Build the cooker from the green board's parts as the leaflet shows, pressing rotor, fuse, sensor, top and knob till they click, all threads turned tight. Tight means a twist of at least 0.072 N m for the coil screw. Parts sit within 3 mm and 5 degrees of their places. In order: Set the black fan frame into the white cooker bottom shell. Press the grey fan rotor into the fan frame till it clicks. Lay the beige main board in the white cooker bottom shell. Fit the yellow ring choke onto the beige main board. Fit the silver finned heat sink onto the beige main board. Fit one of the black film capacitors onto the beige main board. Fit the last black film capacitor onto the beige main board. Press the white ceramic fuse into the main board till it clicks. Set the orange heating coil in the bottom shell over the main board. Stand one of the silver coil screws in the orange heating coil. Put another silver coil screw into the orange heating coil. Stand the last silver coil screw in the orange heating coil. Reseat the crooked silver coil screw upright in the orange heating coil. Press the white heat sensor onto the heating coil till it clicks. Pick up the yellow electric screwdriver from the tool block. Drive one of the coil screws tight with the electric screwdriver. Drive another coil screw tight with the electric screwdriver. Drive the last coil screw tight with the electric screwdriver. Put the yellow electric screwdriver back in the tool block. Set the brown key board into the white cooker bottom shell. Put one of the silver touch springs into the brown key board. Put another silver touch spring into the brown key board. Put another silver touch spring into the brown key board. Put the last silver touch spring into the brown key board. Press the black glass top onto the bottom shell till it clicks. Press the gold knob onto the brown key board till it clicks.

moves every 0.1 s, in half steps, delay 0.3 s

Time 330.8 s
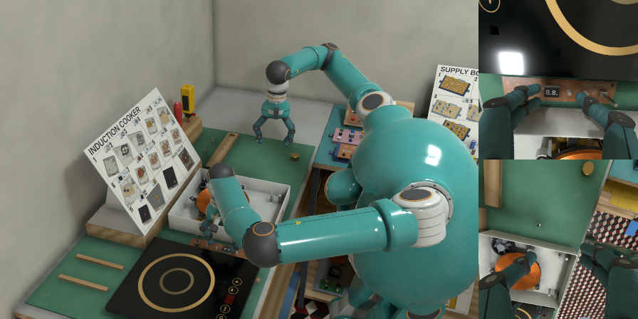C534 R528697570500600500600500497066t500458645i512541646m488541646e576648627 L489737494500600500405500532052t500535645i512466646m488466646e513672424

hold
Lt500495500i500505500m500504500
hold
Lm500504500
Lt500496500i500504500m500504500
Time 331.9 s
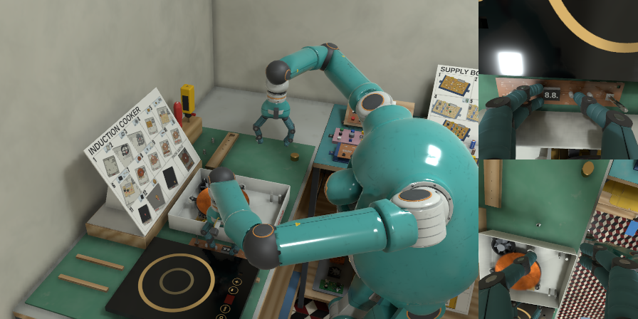C534 R528697570500600500600500497066t500458645i512541646m488541646e576648627 L489739494500600500405500532046t500533645i512469646m488471646e513673424

Li500511498m500510498
Lt500487497
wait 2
L500468500
L498432501
L496402502
L501394502
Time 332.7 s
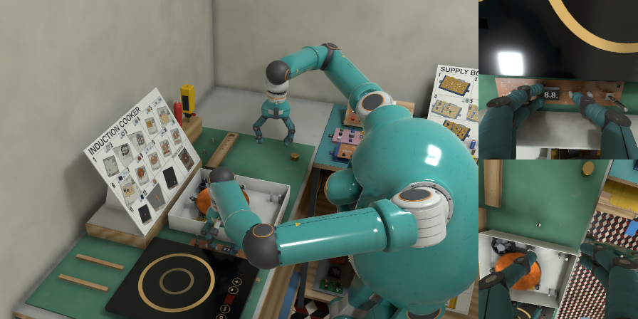C534 R528697570500600500600500497066t500458645i512541646m488541646e576648627 L489739494500600500405500532042t500530645i512470646m488472646e513673424

L503392512500508500500
L506402524500520500500
L511442541500546500500
L516484554498570501500
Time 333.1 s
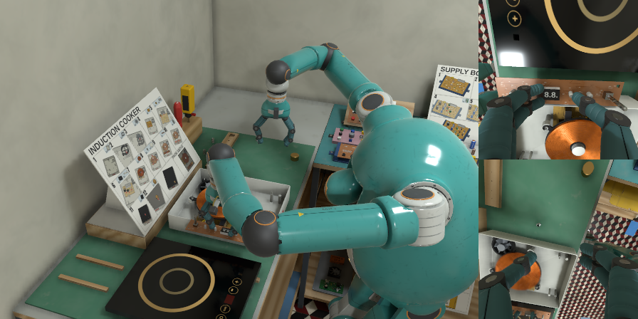C534 R528697570500600500600500497066t500458645i512541646m488541646e576648627 L489715495500600500406500535042t500530645i512470646m488472646e512660424

L526516561498582501500
L537526563500584500500
L553528558500582500500
L566528553500582500500
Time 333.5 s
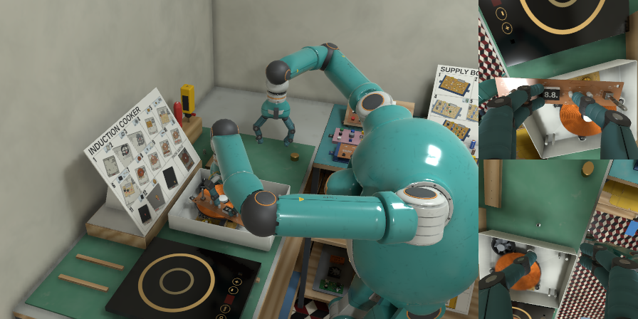C534 R528697570500600500600500497066t500458645i512541646m488541646e576648627 L492708504499600500425500567042t500530645i512470646m488472646e512657431

L579528549500584500500
L588530545500582500500
L587528537500578500500
L577528528502568499500
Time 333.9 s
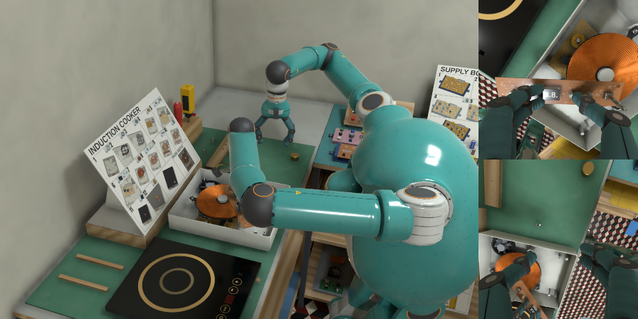C534 R528697570500600500600500497066t500458645i512541646m488541646e576648627 L504714516499600500478500598042t500530645i512470646m488472646e512659441

L551528518502540499500
L524526510500514500500
L508518503
hold
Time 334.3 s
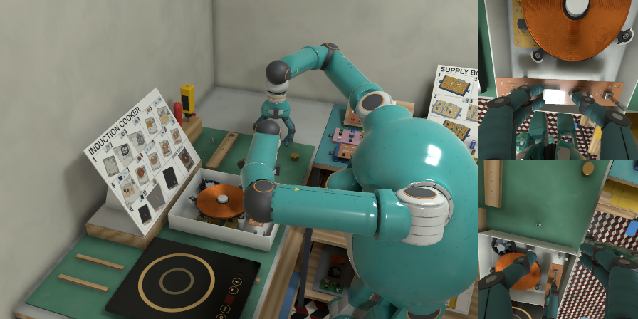C534 R528697570500600500600500497066t500458645i512541646m488541646e576648627 L521720523499600501531500595042t500530645i512470646m488472646e513663448

L500502500
hold
hold
hold
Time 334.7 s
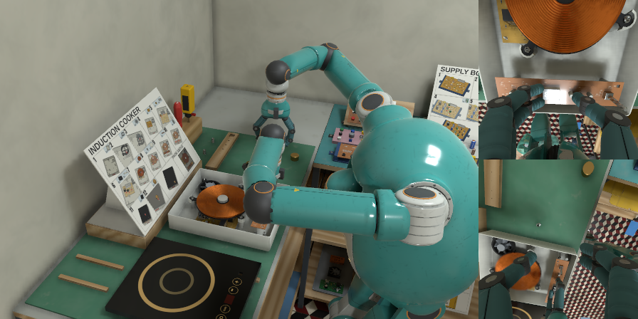C534 R528697570500600500600500497066t500458645i512541646m488541646e576648627 L523724524499600501533500594042t500530645i512470646m488472646e513665450

hold
L504500498
L508500499501500502500
L510500498502500504500
L508502499
L504506500
L503510501
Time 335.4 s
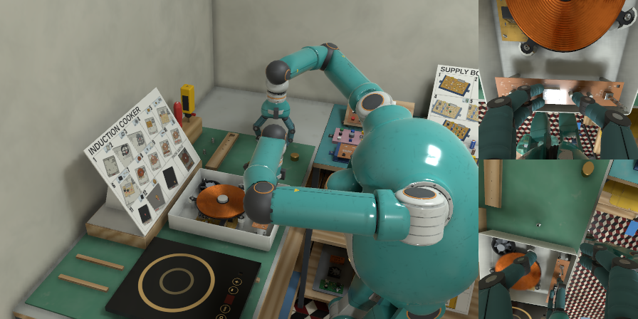C534 R528697570500600500600500497066t500458645i512541646m488541646e576648627 L524724524498600501533500595042t500530645i512470646m488472646e513665450

L500510500
L500510500
L500510500
L500510500
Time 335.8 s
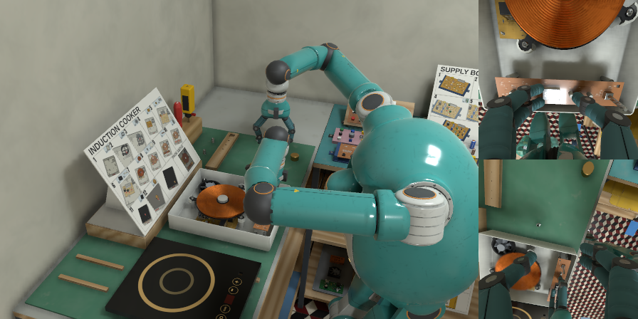C534 R528697570500600500600500497066t500458645i512541646m488541646e576648627 L525725524497600501533500594042t500530645i512470646m488472646e513666450

L500510500
L500510500
L500510500
L500510500
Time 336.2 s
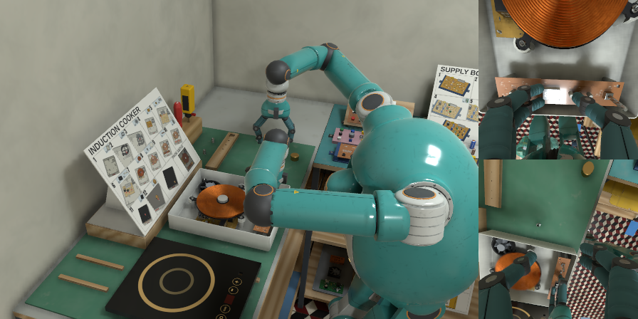C534 R528697570500600500600500497066t500458645i512541646m488541646e576648627 L525727524497600501533500594042t500530645i512470646m488472646e513667450

L500510500
L500500500
hold
hold
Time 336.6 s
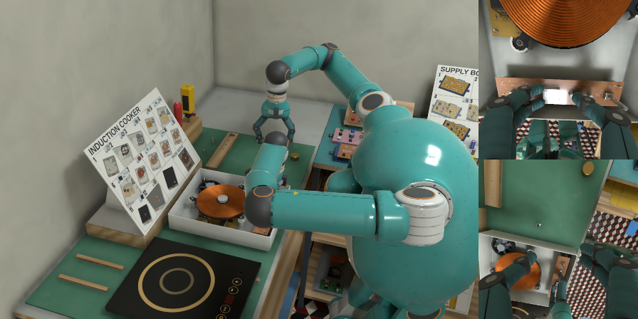C534 R528697570500600500600500497066t500458645i512541646m488541646e576648627 L525729524497600501533500595041t500530645i512470646m488472646e514668450

hold
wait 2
R484522504500484500500t500502500i500498500m500498500 Lt500489498i500510498m500508499
R468548511500468500500t500510500i500490500m500490500 Lt500495499i500505499m500503499
R452568516500456500500t500512500i500488500m500488500 Lt500501500i500499500m500499500
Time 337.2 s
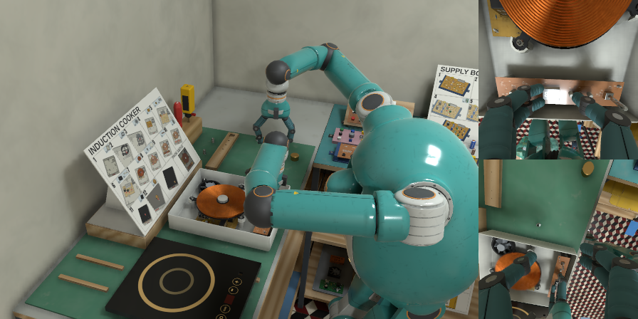C534 R528697570500600500600500497066t500458645i512541646m488541646e576648627 L525729524497600501533500595041t500530645i512470646m488472646e514668450

R447578518500448500500t500512500i500488500m500488500 L500494500t500502500i500498500m500498500
R451586516500452500500t500512500i500488500m500488500 L500466500t500503500i500497500m500497500
R460586513501460502500t500512500i500488500m500488500 L499434492t500503500i500497500m500497500
R477576507501476502500t500505500i500496500m500496500 L496422458500492500500i500498500m500497500
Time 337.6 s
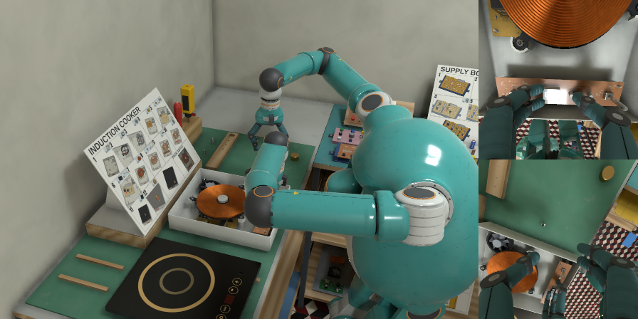C534 R522706572500600500599500517052t500465645i512534646m488534646e573653627 L525729524497600501533500595043t500531645i512470646m488471646e514668450

R492564501t500510497i500492498m500492498 L493428422501482497500t500502500m500497500
R499542498t500503500i500497500m500497500 L490446394501474497500
R501524497t500509497i500493498m500493498 L490466378499472498500
R500510500t500521491i500483494m500483494 L490474374499470498500
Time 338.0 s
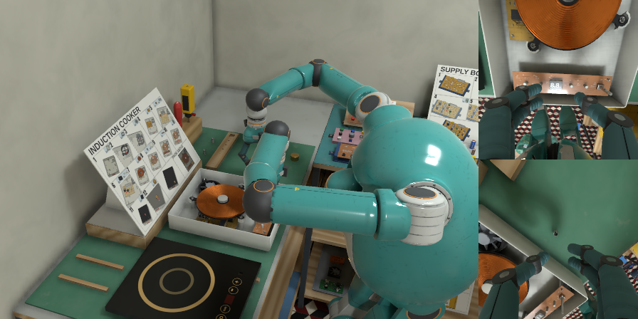C534 R513724575501600500590499544027t500478645i512522647m488522647e569663626 L524718520497600501531500595049t500534645i512467646m488468646e513662446

R500504500t500502500i500498500m500498500 L490476372498470496500
Rt500510496i500491497m500491497 L488476373498472496500
Rt500487506i500508504m500508504 L489478375499472498500
L488478373499470498500
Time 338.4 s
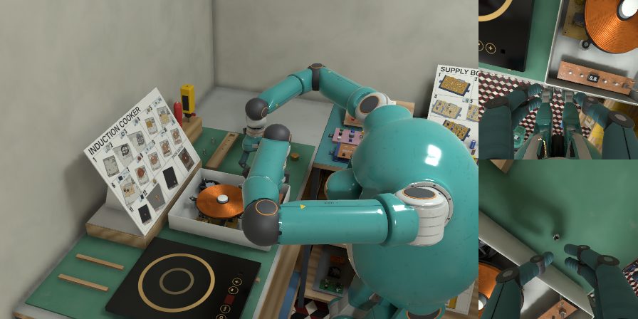C534 R513730574500600500590500544009t500488642i512514644m488514644e569666625 L522709496497600502511499599051t500535645i512467646m488467646e513657421

L488476373499470498500
L488476373499472498500
L489476375499472498500
L488478379499472498500
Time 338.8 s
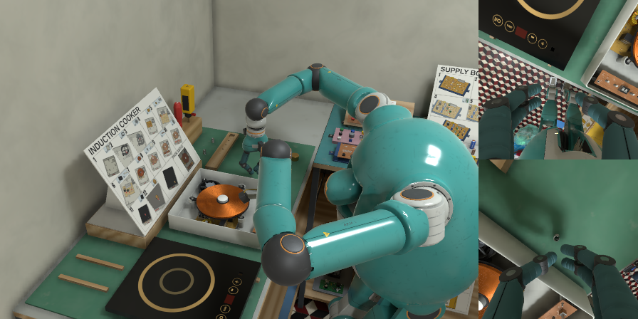C534 R513731574500600500590500544010t500486644i512514646m488514645e569666625 L520704468498600501489498599051t500535645i512467646m488466646e522654393

L490480387499474498500e598468428
R501502502 L492484408497480499500e579470451
L494488433497484499500
L496492460
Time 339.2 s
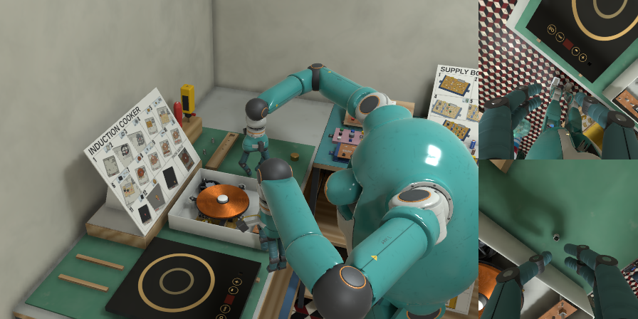C534 R513730574500600500590500544018t500482646i512517647m488517647e569666625 L518699441499600501468498595051t500535645i512467646m488466646e543649371

R500500500 L496496480500496500500
L499498492
hold
L500500500
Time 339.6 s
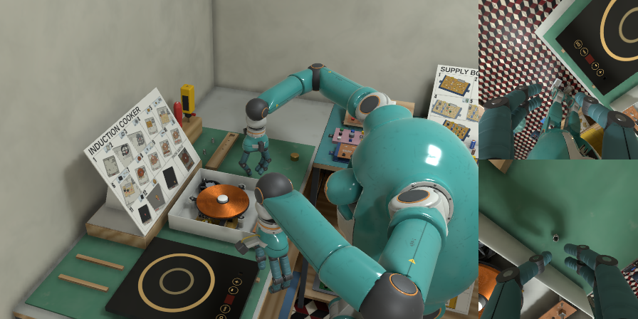C534 R513731575500600500590500544018t500482646i512517647m488517647e569666626 L517696426500600501457499590051t500535645i512467646m488466646e556644363

hold
R498502501
R489516509
R479532517
R481536517
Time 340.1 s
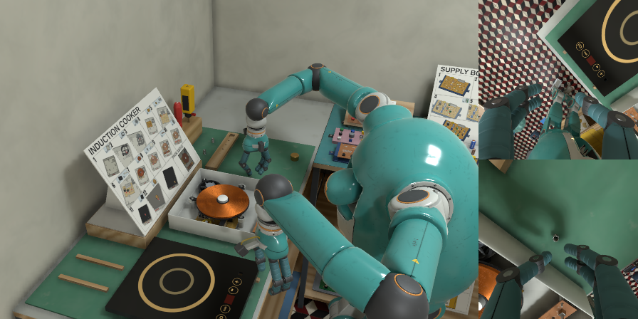C534 R513731574500600500590500544018t500482646i512517647m488517647e569666626 L517696425500600501457499590051t500535645i512467646m488466646e557644363

R489532509
R495528504
R498524501
hold
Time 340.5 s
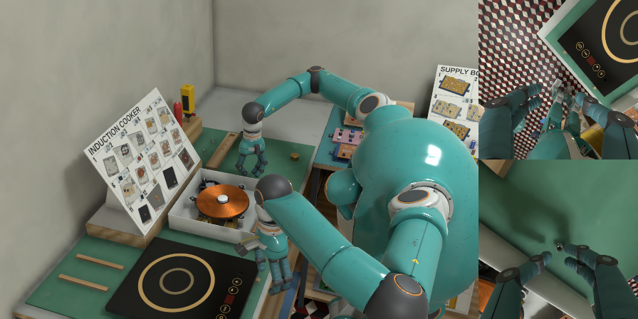C534 R510736577500600500590500544018t500482646i512517647m488517647e568669625 L517696425500600501457499590051t500535645i512467646m488466646e557644363

R500504500
hold
hold
Rt500504500i500496500m500496500
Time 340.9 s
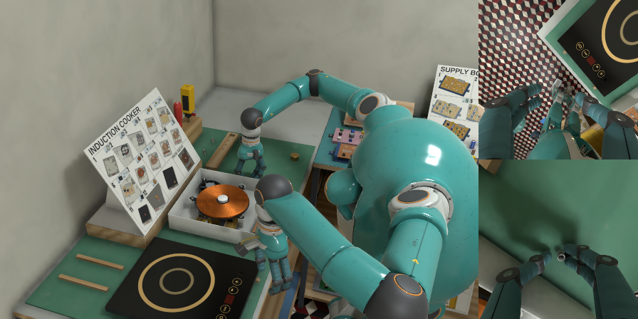C534 R510741578500600500590500544018t500482646i512517647m488517647e568671625 L517696425500600501457499590051t500535645i512467646m488466646e557644363

Rt500505500i500495500m500495500
Rt500505500i500495500m500495500
Rt500505500i500495500m500495500
Rt500505500i500495500m500495500
Rt500505500i500495500m500495500
Rt500505500i500495500m500495500
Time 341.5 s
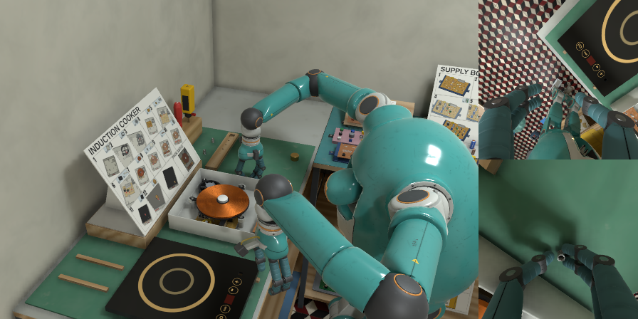C534 R510741578500600500590500544010t500486646i512513647m488513647e568671625 L517696425500600501457499590051t500535645i512467646m488466646e557644363

Rt500502499i500499499m500499499
Rt500504497i500497498m500497498
Rt500505497m500497498
R500496500i500496499m500495499
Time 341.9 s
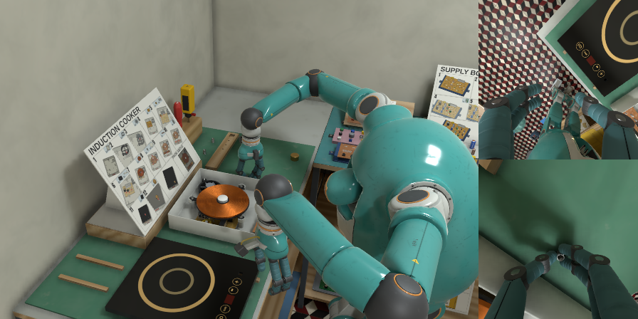C534 R510741578500600500590500544001t500490646i512508647m488509647e568671625 L517696425500600501457499590051t500535645i512467646m488466646e557644363

R500470500m500496499
R499438498
R500412496
R502402490e498452501
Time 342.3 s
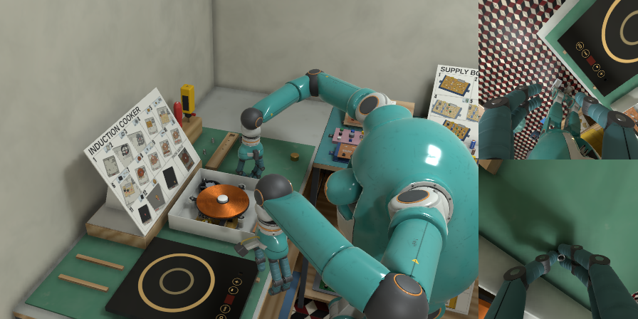C534 R510740578500600500590500544000t500491645i512508646m488509647e568671625 L517696425500600501457499590051t500535645i512467646m488466646e557644363

R505412465500490500500
R508432436500478500500
R510464411499470498500
R509490398499468498500
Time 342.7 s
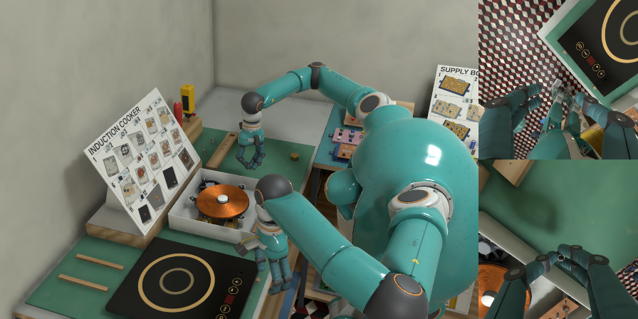C534 R510723577500600500590500544000t500491645i512508647m488509647e568663625 L517696425500600501457499590051t500535645i512467646m488466646e557644363

R512504393500466500500
R511506391500466500500
R511506391500466500500
R511506391497466499500
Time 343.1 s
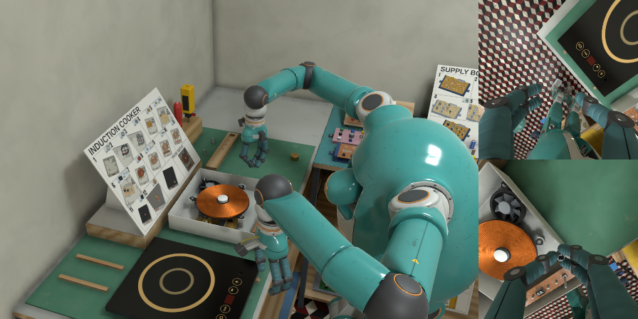C534 R512714559500600500579500561000t500491645i512508647m488509647e557663619 L517696425500600500457500590051t500535645i512467646m488466646e557644363

R512506393497466499500
R512508393498466501500
R510508396498464501500
R511510402500466500500
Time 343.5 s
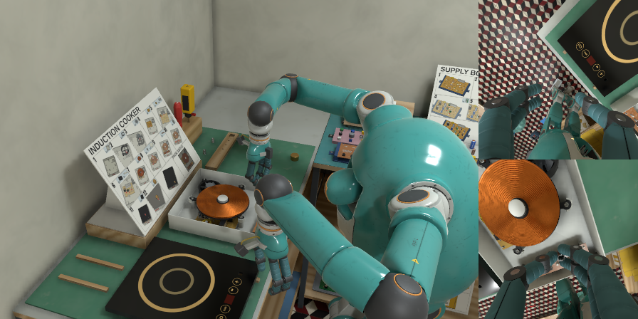C534 R515715536500600500561500579000t500491645i512508647m488509647e542668605 L517696425500600500457500590051t500535645i512467646m488466646e557644363

R509520423500476500500
R505532446500484500500
R502534473
R501526491t500504499m500495498
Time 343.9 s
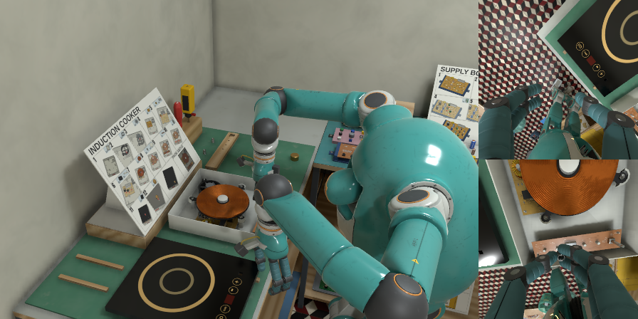C534 R517717514500600500539500592000t500491645i512508647m488509647e530672587 L517696425500600500457500590051t500535645i512467646m488466646e557644363

R500516500
R501508502
hold
hold
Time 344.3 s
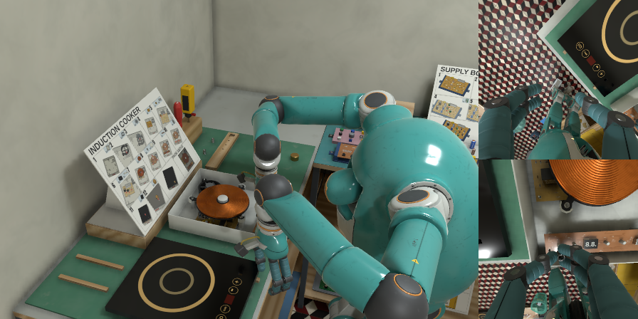C534 R518723506500600500532500595000t500491645i512507647m488509647e527675580 L517696425500600500457499590051t500535645i512467646m488466646e557644363

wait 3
R497500499
R493500499
R490502498502500499500
R493506499
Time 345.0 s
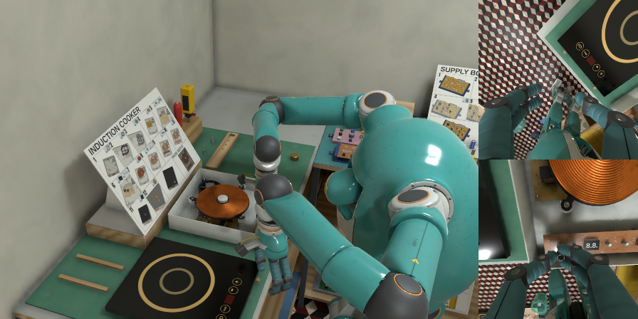C534 R518725506500600500532500595000t500491646i512507647m488508647e528676581 L517696425500600501457499590051t500535645i512467646m488466646e557644363

R497508499
R500510500
R500510500
R500512500
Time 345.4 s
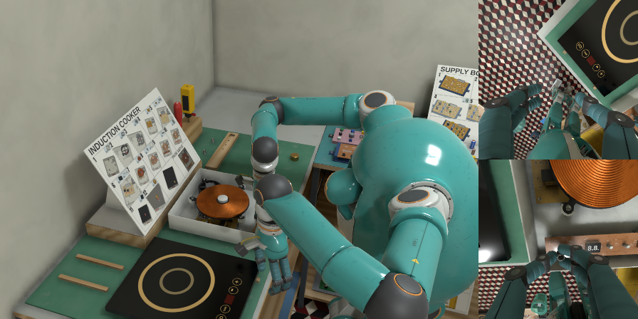C534 R517725506501600501532499595000t500491646i512507647m488508647e527676580 L517696425500600501457499590051t500535645i512467646m488466646e557644363

R500512500
R502512499
R500510500
R500510500
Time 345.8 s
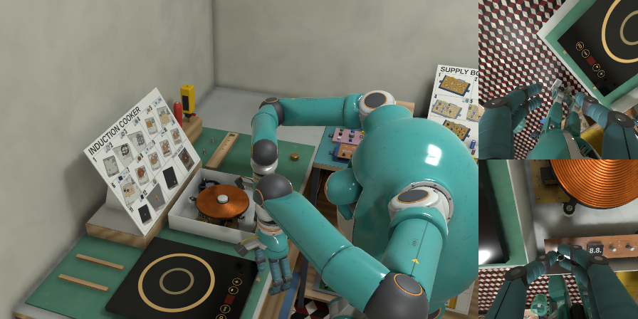C534 R517727506501600501532499595000t500491646i512507647m488508647e527677580 L517696425500600501457499590051t500535645i512467646m488466646e557644363

R500510500
hold
hold
Rt500505498m500497499
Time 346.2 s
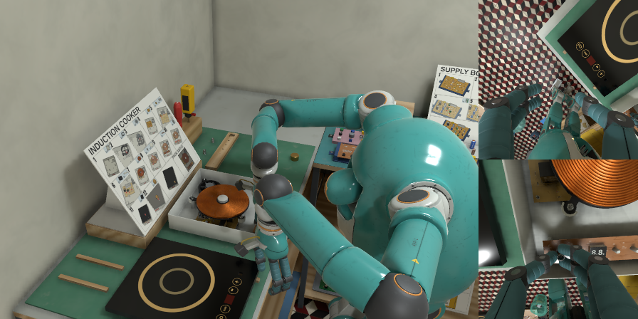C534 R517730506501600501532499595000t500491646i512507647m488508647e528679580 L517696425500600501457499590051t500535645i512467646m488466646e557644363

Rt500503498i500499499m500498499
Rt500498499i500504499m500503499
Rt500493500i500508500m500507500
Rt500491500i500509500m500508500
Ri500508501m500508501
Ri500504500m500504500
